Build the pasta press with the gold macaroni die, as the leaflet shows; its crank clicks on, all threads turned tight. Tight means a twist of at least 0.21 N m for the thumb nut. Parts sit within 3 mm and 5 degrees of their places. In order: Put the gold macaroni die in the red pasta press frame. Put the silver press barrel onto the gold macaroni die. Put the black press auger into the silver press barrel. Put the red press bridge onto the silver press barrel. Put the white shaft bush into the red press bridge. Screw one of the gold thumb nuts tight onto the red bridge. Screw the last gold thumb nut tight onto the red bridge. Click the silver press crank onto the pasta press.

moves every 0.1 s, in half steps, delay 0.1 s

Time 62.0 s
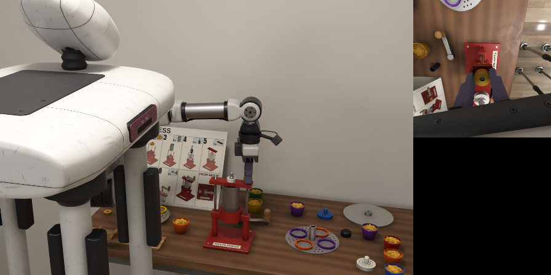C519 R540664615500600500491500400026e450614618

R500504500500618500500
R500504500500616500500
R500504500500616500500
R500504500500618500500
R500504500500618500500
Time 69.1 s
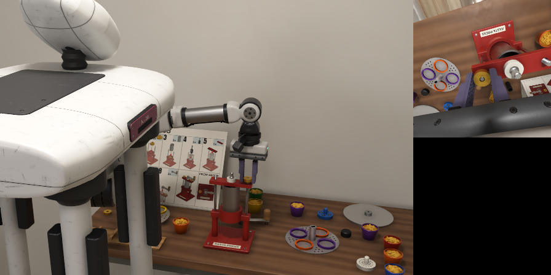C519 R540665615500600500406500535026e451620619

R499498502500616500500
R500498500500616500500
R502498501500608500500
R502498501500570500500
R500498500500528500500
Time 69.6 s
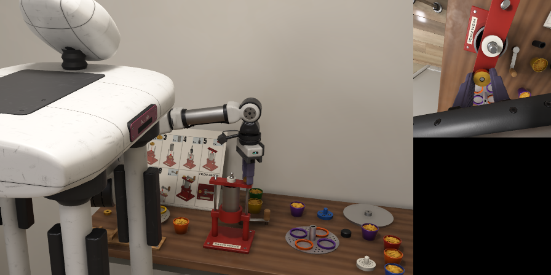C519 R540665615500600500482500598026e451622619

hold
hold
R500498500500494500510
R500498500500480500500
R500498500500442500500
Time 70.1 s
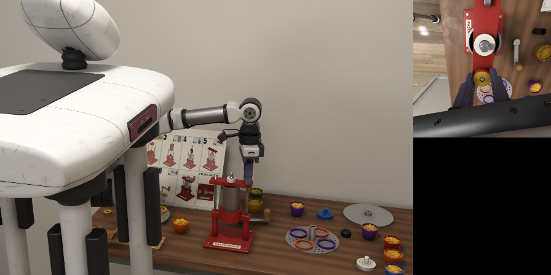C519 R540665615500600500493500600026e451622619

R500498500500404500500e500498500
R500500500500384500500
R500500500500378500500
R500500500500378500500
R500500500500378500500
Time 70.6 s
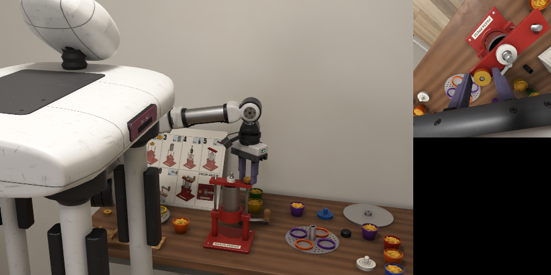C519 R540664615500600500423500563036e451621619

R500500500500378500500
R500500500498378499500e498494499
R500500500500378500500
R499500502500378500500
R500500500500378500500
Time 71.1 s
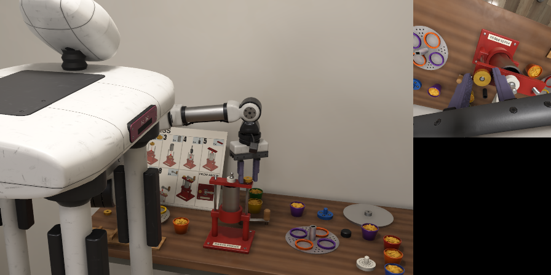C519 R540664615500600500409500459036e451618619

R500500500500378500500e498492499
R500500500500378500500
R500500500500378500500
R500500500500378500500
R500500500500380500500
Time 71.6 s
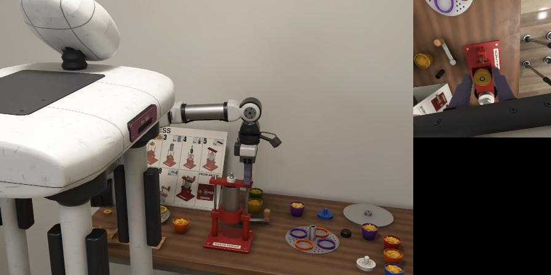C519 R540664616500600500495500400036e450615618

R500500500500380500500
R500500500500378500500
R500500500500378500500e499486497
R500500500500378500500
R500500500500378500500
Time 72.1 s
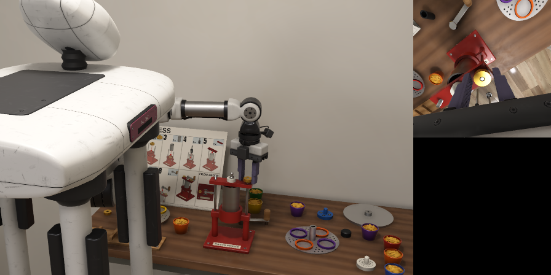C519 R540664616500600500587500450036e450610617

R500500500500378500500
R500498500500378500500
R500500500500378500500
R501500498500378500500e501480494
R501500498500386500463
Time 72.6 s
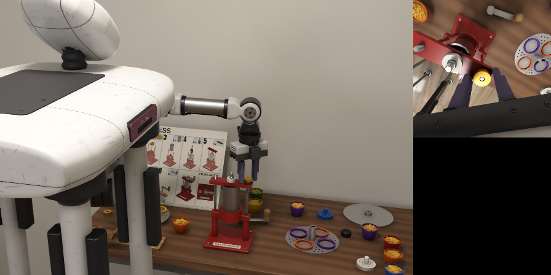C519 R540664616500600500583500555036e450604616

R500500500500416500500
R500500500500460500500
R500500500500526500500
R500500500500582500500
R500500500500610500500
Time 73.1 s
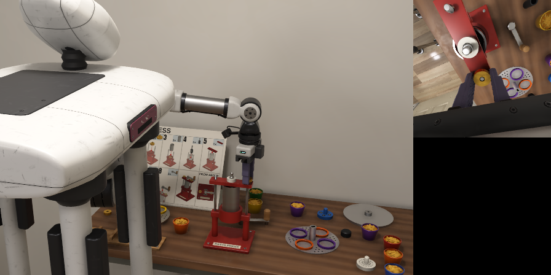C519 R540664615500600500546500589027e450601615

R500500500500616500500
R500500500500616500500
R500498500500616500500
R500498500500616500500
R500498500500616500500
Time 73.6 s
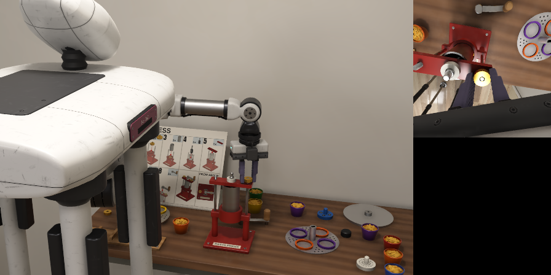C519 R540665615500600500600500507026e450607617

R500498500500616500500
R500498500500616500500
R500498500500616500500
R500498500500616500500e500524504
R500498500501616498500
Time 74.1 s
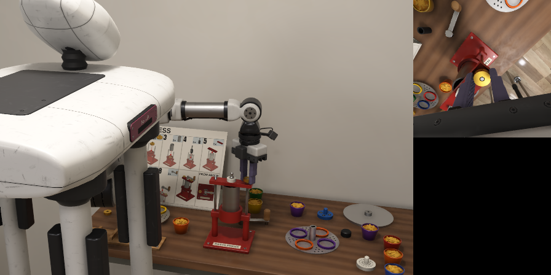C519 R540665615500600500556500417026e450612618

R500498500501616498500
R500498500500616500500
R500498500500616500500
R500498500500616500500
R500498500500616500500
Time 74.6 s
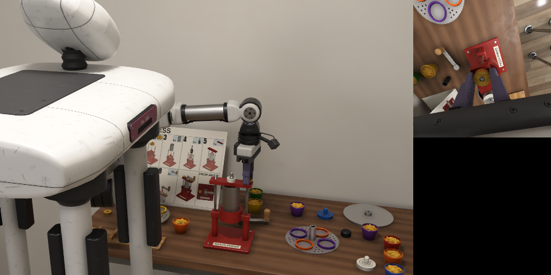C519 R540665615500600500456500410026e450616619

R500498500500616500500
R500498500501616498500
R499498502501616498500
R499498502501616498500
R500498500501616498500
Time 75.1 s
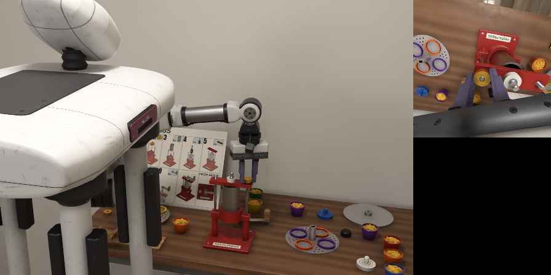C519 R540665615500600500400500493026e451619619

R500496500501616498500
R500496500501616498500
R500496500500616500500e502512501
R500496500500616500500
R500496500500610500500
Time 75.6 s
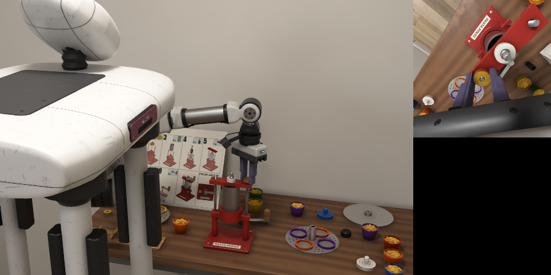C519 R540665615500600500445500583026e451622619

R500496500500570500500
R500496500500528500500
hold
hold
R500496500500494500510
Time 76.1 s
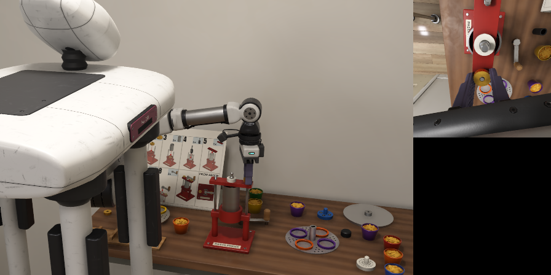C519 R540665615500600500494500600026e451623619

R500496500500480500500
R500496500500442500500
R500498500500402500500
R500502500500382500500e500498500
R500502500500380500500
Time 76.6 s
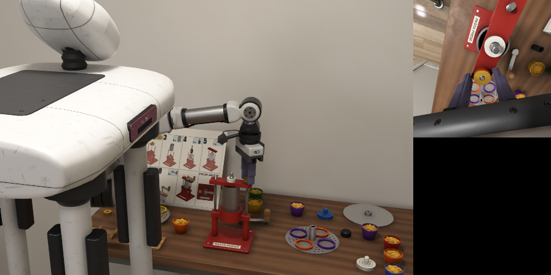C519 R540664615500600500456500590036e451621619

R500502500500380500500
R500500500500378500500
R500500500498378499500
R500500500498378499500
R499500502500378500500
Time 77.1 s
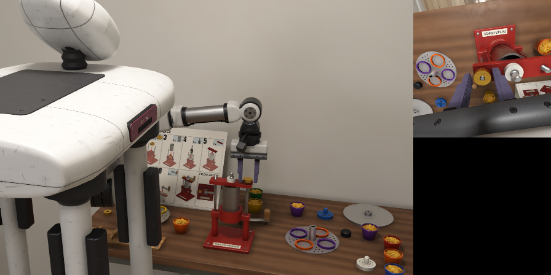C519 R540664615500600500400500502036e451619619

R500500500500378500500e498492499
R500500500500378500500
R500500500500378500500
R500500500500378500500
R500500500500380500500
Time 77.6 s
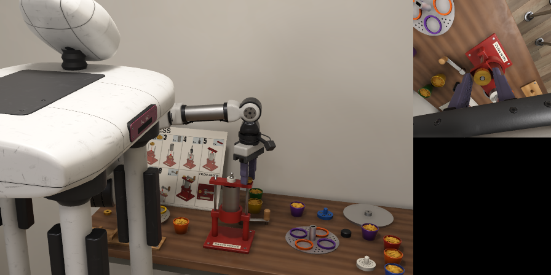C519 R540664616500600500453500412036e450616619

R500500500500380500500
R500500500500378500500e496490498
R500500500500378500500
R500500500500378500500
R500498500500378500500
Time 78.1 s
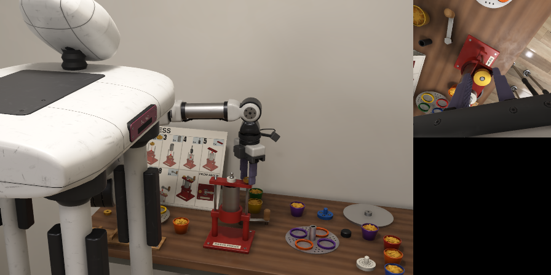C519 R540665616500600500558500418036e450613618

R500498500500378500500
R500500500500378500500
R500502500500378500500
R500500500500380500500e497486497
R500500500500380500500
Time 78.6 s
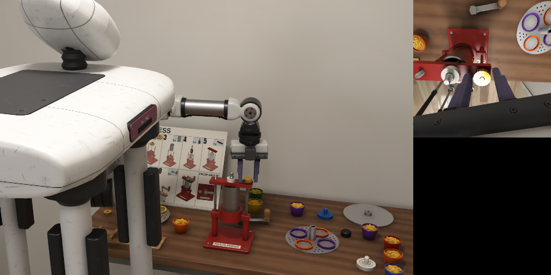C519 R540664616500600500599500515036e450606617

R501500498500378500500
R500498500500384500463
R500500500500416500500
R500500500500460500500
R500500500500526500500
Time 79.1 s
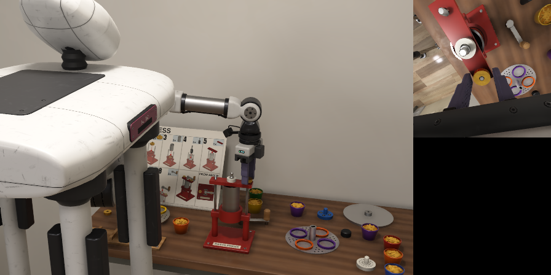C519 R540664616500600500542500591036e450601615

R500500500500582500500
R500500500500610500500
R500500500500616500500
R500500500500616500500
R500500500500616500500
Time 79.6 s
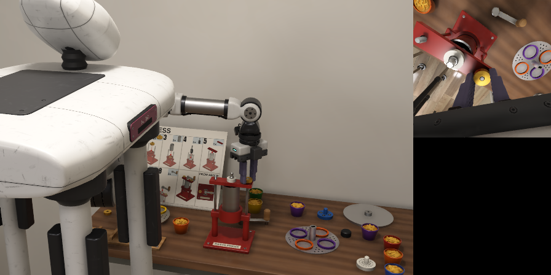C519 R540664615500600500588500547026e450605616

R500498500500616500500
R500498500500616500500
R500498500500616500500
R500498500500616500500e502526505
R500498500500616500500
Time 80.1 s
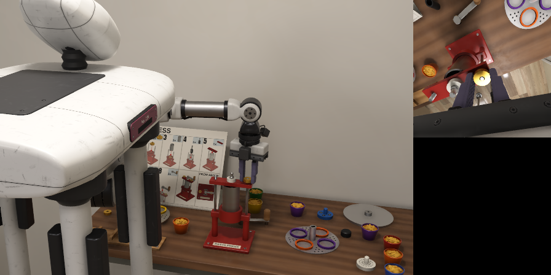C519 R540665615500600500585500447026e450610617

R500498500500616500500
R500498500500616500500
R500498500500616500500
R500498500500616500500
R500498500500616500500
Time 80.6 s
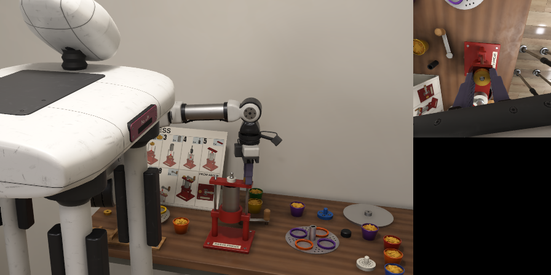C519 R540665615500600500497500400026e450615618

R500498500500616500500
R500498500500616500500
R500498500500616500500
R500498500500616500500
R500498500500616500500
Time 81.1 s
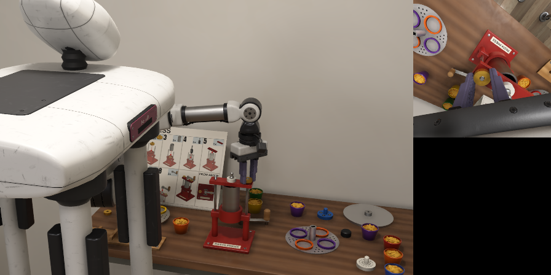C519 R540665615500600500412500453026e451618619

R500498500500616500500
R500498500500616500500
R500498500500616500500
R500496500500616500500e502512501
R500496500500616500500
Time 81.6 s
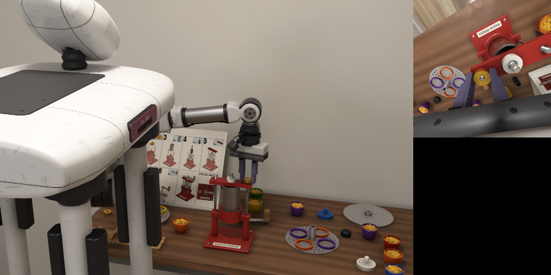C519 R540665615500600500415500553026e451621619

R500496500500616500500
R500496500500608500510
R500496500500564500500
R500496500500510500500
R500496500500450500500
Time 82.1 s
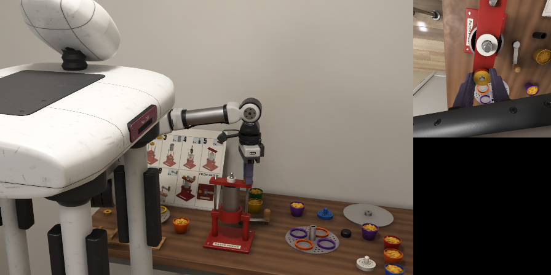C519 R540665615500600500490500599026e451623619

R500498500500408500500
R500502500500388500500e500498500
R500502500500384500500
R500500500500384500500
R500500500500384500500
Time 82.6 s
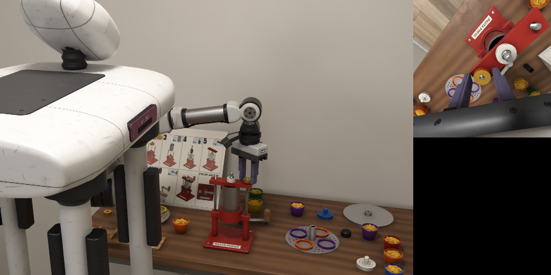C519 R540664615500600500424500565036e451621619

R500500500498384499500
R500500500498390499463
R499500502500420500500
R500500500500462500500
R500500500500526500500e502508501
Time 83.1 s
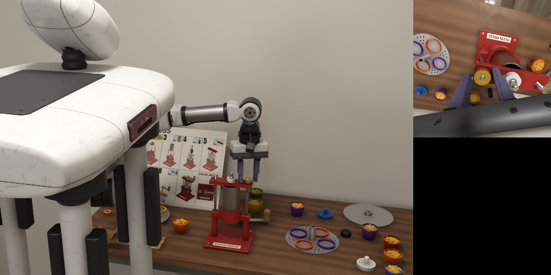C519 R540664616500600500403500476032e451619619

R500500500500584500500
R500500500500612500500
R500500500500618500500
R500500500500618500500
R500500500500610500500
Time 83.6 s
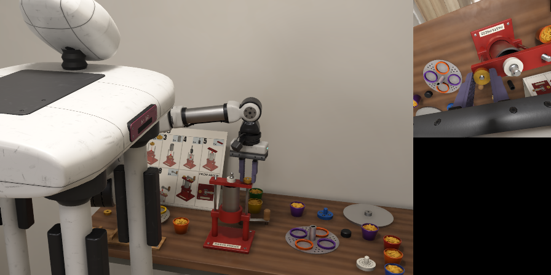C519 R540664616500600500409500541026e451621619

R500500500500572500500
R500500500500532500500
hold
hold
R498500499500528500500
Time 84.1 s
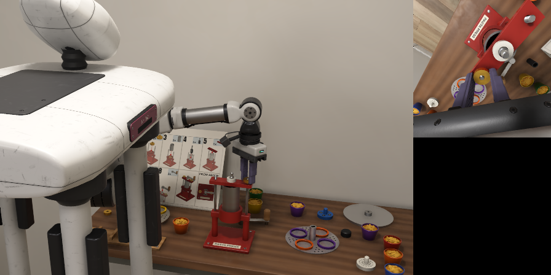C519 R540664616500600500441500581026e451621619

R498500499500550500500
R500500500501540498500
R500500500500516500500
hold
R500500500500502500500
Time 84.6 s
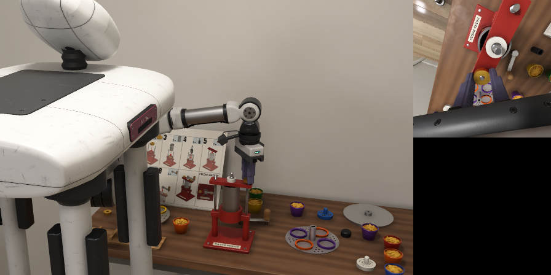C519 R540664615500600500462500592026e451622619

R500500500500502500512
hold
hold
hold
hold
hold
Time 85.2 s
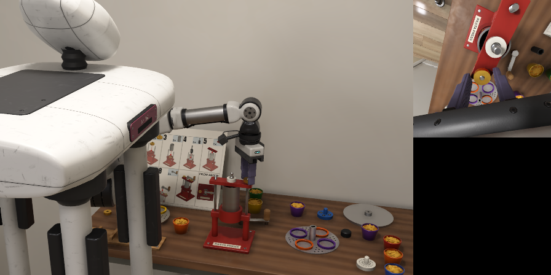C519 R540664615500600500463500593038e451622619

R500496500
R500478500e501482498
R497456501500496500510e498454495
R484434506500480500500e485444494
R466424513500460500500e465428489
R431436526500444500500e431428487
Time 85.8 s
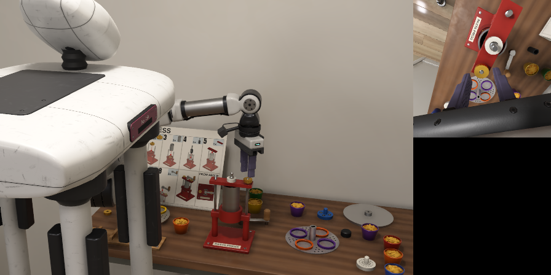C519 R539656616500600500458500591042e450614618

R401458537500434500500e401448487
R382484544500430500500
R378502544500428500500
R378516544499428502500
R377522546499428502500
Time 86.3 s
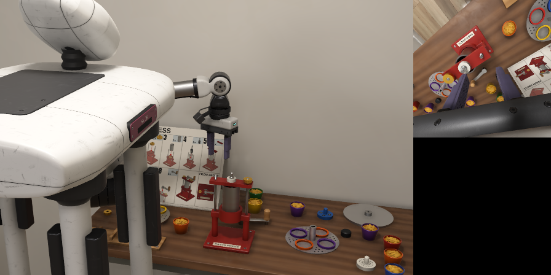C519 R514647625501600501415500552048e425603615

R377528546500430500500
R378530544500430500500
R380534543500428500500
R382536544499428502500
R382542544497428501500
